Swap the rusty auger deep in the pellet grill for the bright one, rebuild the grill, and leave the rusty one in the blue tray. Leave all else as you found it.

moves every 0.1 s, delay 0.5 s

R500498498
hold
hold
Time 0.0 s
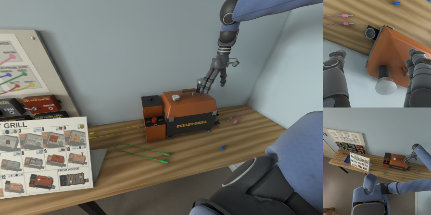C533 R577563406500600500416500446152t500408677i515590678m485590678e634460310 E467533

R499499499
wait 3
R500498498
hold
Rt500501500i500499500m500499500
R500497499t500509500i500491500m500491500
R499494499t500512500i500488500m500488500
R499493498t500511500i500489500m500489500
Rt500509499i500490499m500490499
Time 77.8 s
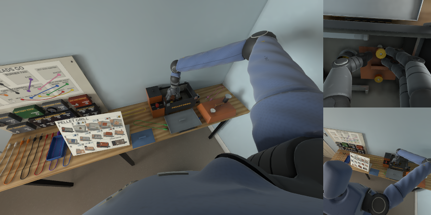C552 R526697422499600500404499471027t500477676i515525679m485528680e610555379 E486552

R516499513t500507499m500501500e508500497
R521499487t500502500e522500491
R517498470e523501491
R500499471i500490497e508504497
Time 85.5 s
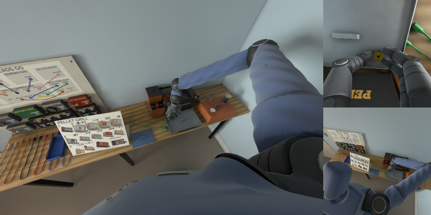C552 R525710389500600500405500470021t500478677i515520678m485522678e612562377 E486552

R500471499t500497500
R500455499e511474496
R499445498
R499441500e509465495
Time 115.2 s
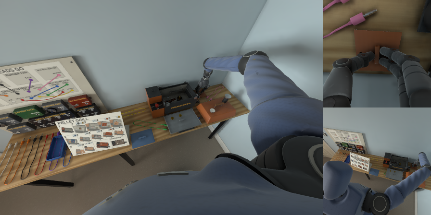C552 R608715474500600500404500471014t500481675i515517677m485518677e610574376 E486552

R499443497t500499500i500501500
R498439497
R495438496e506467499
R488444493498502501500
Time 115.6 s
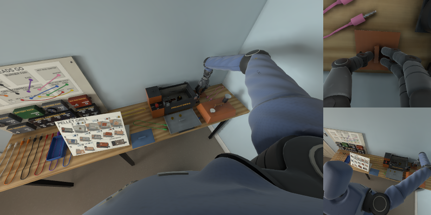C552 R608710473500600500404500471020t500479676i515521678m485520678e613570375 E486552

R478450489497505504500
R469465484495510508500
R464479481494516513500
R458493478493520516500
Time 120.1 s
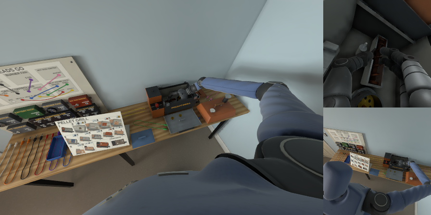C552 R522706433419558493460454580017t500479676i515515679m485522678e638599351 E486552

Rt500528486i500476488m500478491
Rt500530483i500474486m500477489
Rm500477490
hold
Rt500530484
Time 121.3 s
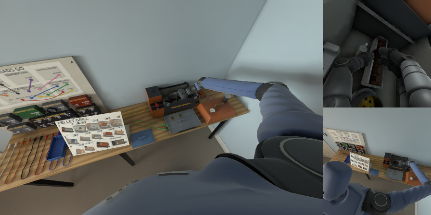C552 R522705433419558493461454580011t500482675i515512677m485519677e638599351 E486552

R500484500503499492500
R501485500503499490500
R504490500503500490500t500527486i500493496m500470487
R508494501503500491500
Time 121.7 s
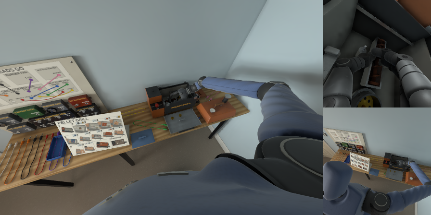C552 R521703432420559493460455580000t500485674i515495670m485521677e639597351 E486552

R511498503503500491500
R512501503503500491500
R509503501502500493500
R506502501501500495500e496495505
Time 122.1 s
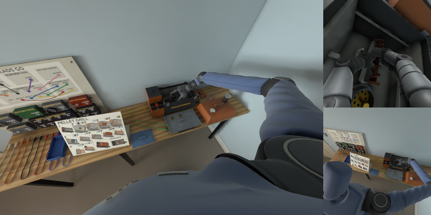C552 R522698433427568495455457578000t500485674i515495670m485521678e641592352 E486552

hold
Rt500525487i500492496m500467485
hold
hold
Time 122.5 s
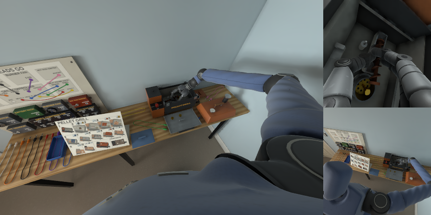C552 R528699435437577499449460576000t500486674i515495670m485522678e641588353 E486552

R500498499
hold
hold
hold
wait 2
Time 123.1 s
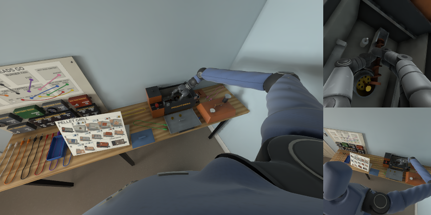C552 R528699435438579499449461576000t500487674i515495670m485522678e641586354 E486552

hold
Ri500493496
Rt500522488m500469486
Rt500509495i500498498m500485495
Rt500498500i500502500m500500501
Rt500496500i500504500m500502500
Rt500495500i500505501m500503500
Rt500494500i500506501m500504499
Rt500491502i500516505
Rt500489504i500520506m500500499
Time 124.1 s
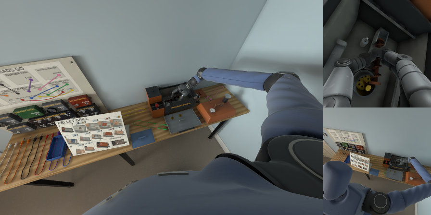C552 R528699435438579499449461576001t500486674i515496670m485523679e641586354 E486552

Rt500487505i500519506m500497500
Rt500482505i500517504m500501500
R500500497t500480504i500511502
R501497497500501497500t500479504i500507501m500502500
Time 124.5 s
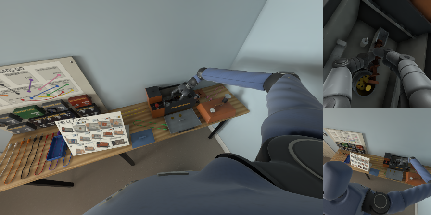C552 R528699435438579499449461576010t500483673i515503671m485527678e641586354 E486552

R502489500500504493500t500497501
R502487502500507486500t500507499
R501492501499510480500
R500495501499512477500t500506499
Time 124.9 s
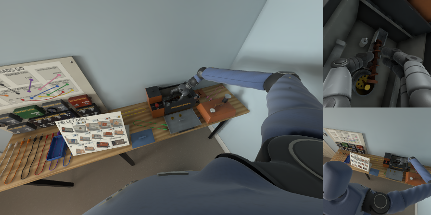C552 R529699435439579499448461576033t500470677i515524677m485527678e641586354 E486552

R500496502499512476500
R501496503499512476500e460488531
R502496503499512476500
R502496503500511477500
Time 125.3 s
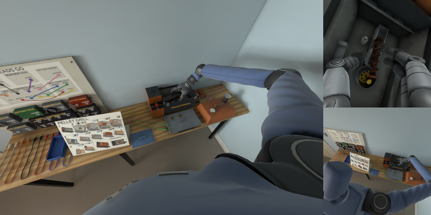C552 R530696436451587503450469581038t500467678i515527678m485527678e640583355 E486552

R501496502500509480500e451483530
R501497501499508483500e454475527
R500496501499506487500e459478522
R500497500500504492500e472487514
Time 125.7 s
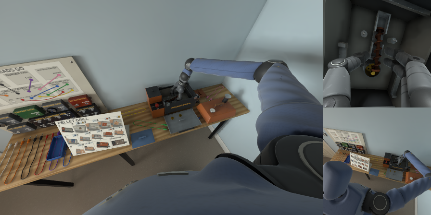C552 R532695437487599507460488591034t500471677i515527678m485527678e625577368 E486552

R500498500500502496500
hold
hold
R498504499500498500500e495499502
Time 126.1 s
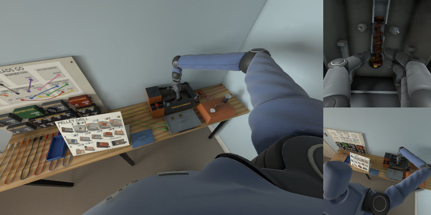C552 R534694438512599506469498595034t500471677i515527678m485527678e608569379 E486552

R497510499500497501500e494494503
R497511499500498501500e495498502
R499509499e496505501
R500505498e498506500
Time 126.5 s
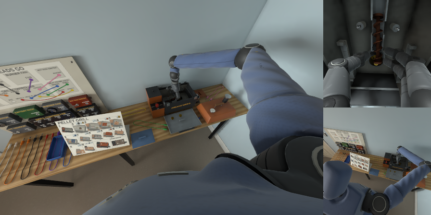C552 R534694439515599506471499596034t500471677i515527678m485527678e604567380 E486552

Re499504500
hold
Rt500505500i500497501m500495500
Rt500506500i500496501m500494500
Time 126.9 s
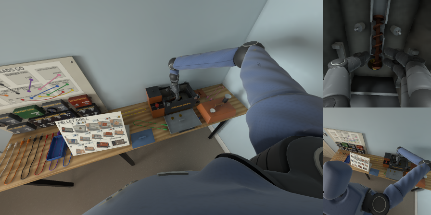C552 R534699439514599506468499595034t500471677i515527678m485527678e603566381 E486552

Rt500506500i500495500
Rt500506500i500494500m500494500
Rt500503500i500494500m500494500
Rt500502499i500499499m500499499
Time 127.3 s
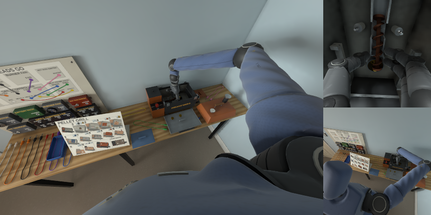C552 R534700439514599506468499595033t500471677i515527678m485527678e602566381 E486552

Rt500514494i500490496m500490496
Rt500527487i500481491m500481491
Rt500535481i500473488m500473488
Rt500534482m500473488
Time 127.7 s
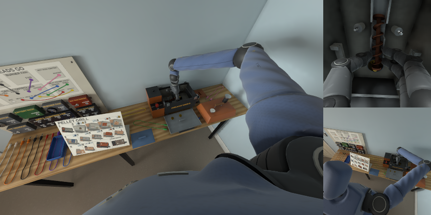C552 R534700439514599506468499595023t500477678i515522679m485521679e603566381 E486552

Rt500533483
hold
hold
R499492499
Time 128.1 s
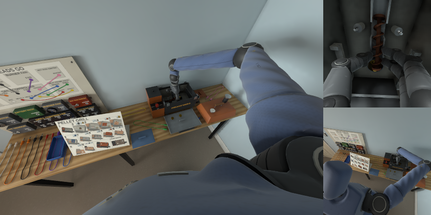C552 R534700439514599506468499595019t500479676i515521677m485520678e603566381 E486552

R499484499
R499472499
R499461498e501473502
R496454495e499463503
R492452493e500468501
R487452489499498500500e499474500
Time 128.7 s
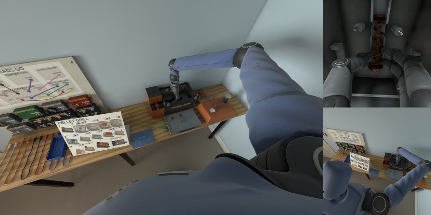C552 R534699439514599506468499595019t500480676i515521677m485520678e603566381 E486552

R480451482498496500500e496477501
R472455476498491500500e492479502
R464460471497485500500e487481504
R461468467496483500500e477475506
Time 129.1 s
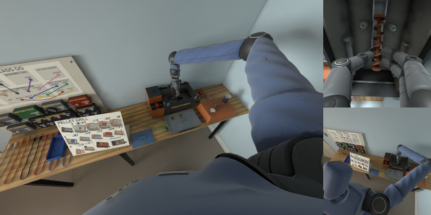C552 R533684438514599506468499595019t500480676i515521677m485520677e604554381 E486552

R459471468496485500500e469453505
R459475466497486500500e462444503
R458474465497486501500e465455501
R458473464496486501500e466459499
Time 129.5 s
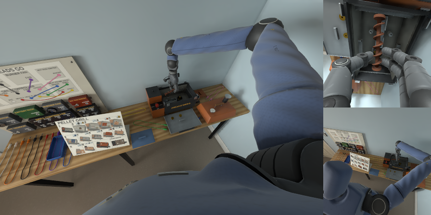C552 R525664432513599506461499592018t500480676i515521677m485520678e604543381 E486552

R459475465496486501500e467468499
R458474465497486501500e470476499
R457475464497486502500e472482499
R456474465497485502500
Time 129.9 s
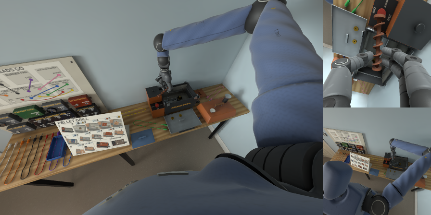C552 R505651416511599505438503579018t500480676i515521677m485520677e588520382 E486552

R457475465497483501500
R458479466497483501500
R463486469497486501500e473493500
R470496475498491501500e477499501
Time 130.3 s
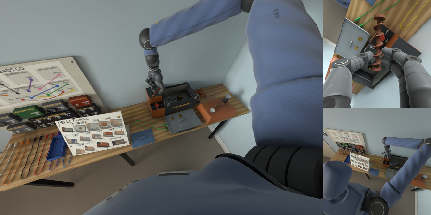C552 R490641403510599503425505566018t500480676i515521677m485520677e577509382 E486552

R480507483499496501500e483507503
R489511490e490510504
R495506495
R498500498
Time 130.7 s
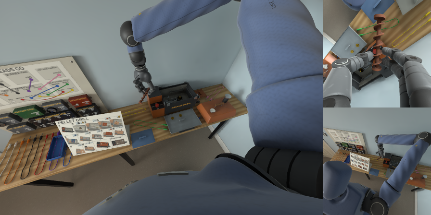C552 R469631387507600501410506543018t500480676i515521677m485520677e561501382 E486552

hold
hold
hold
hold
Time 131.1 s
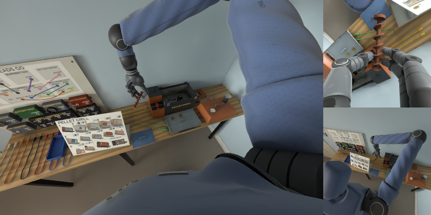C552 R462634381506600501407506537018t500480676i515521677m485520677e555503383 E486552

B500505501
B500514504
B501524507
B501535510
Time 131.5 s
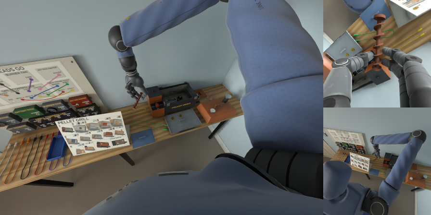C552 R461634380506600501407505538018t500480676i515521677m485520677e555503383 E486552

B501544512
B501552514
B501558517
B501562518
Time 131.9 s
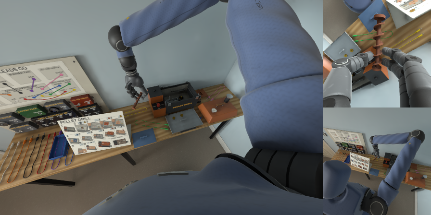C552 R460634380505600500407505538018t500480676i515521677m485520677e552503382 E486552

B501564519
B502566519
B502566519
B501563518
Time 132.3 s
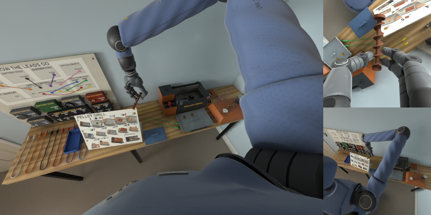C552 R460634380506600501407505538018t500480676i515521677m485520677e557503383 E486552

B501559517
B501551515
B501544513
B501535510
